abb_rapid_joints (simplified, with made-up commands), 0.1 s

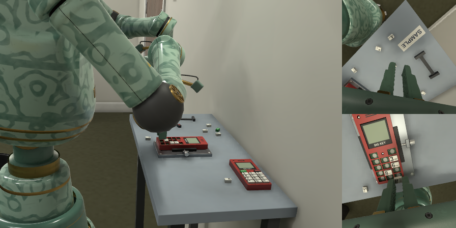R joints 46 13 -74 108 92 -132 129, 326 -7 838, 0 0 -100, 1 -100 0, 14. L joints 44 52 -58 126 99 -118 -132, 353 224 881, 0 -1 -100, 82 57 -1, 15. Torso joints 348. Base. Camera 160 -924 1196, 19 93 -31, 98 -18 6
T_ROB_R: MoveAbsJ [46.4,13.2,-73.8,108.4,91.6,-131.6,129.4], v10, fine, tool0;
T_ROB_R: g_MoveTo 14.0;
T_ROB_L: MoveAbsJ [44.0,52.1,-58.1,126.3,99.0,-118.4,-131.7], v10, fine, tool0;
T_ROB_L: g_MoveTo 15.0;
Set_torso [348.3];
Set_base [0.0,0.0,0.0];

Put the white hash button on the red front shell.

T_ROB_R: MoveAbsJ [46.1,13.2,-73.8,108.2,91.0,-131.3,129.0], v20, fine, tool0;
T_ROB_R: g_MoveTo 8.3;
